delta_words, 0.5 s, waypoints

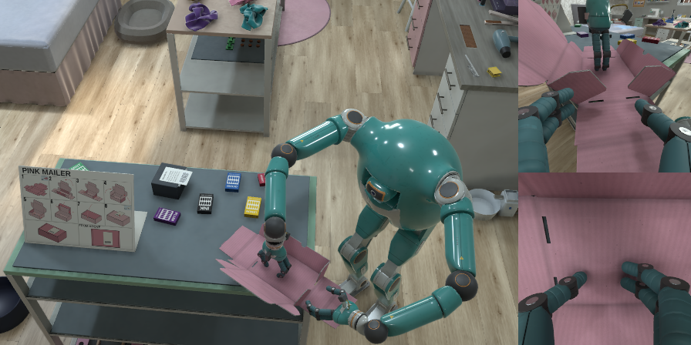R 57 1600 1032, 1 100 -1, 82 -1 -57, 44, tips 0 -32 144, 12 30 146, -12 29 146. L 209 1565 894, -63 35 69, 74 3 67, 80, tips 0 49 146, 12 -48 147, -12 -48 147. Base. Camera 2467, 0 73 68, 100 0 0

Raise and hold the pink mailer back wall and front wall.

R right 1 down 12 away 1 tipright 1 open 4t500500501i500502501m500503501 L left 1 down 2 away 7 tipaway 1 tipright 1 open 4t500505500i500495500m500495500
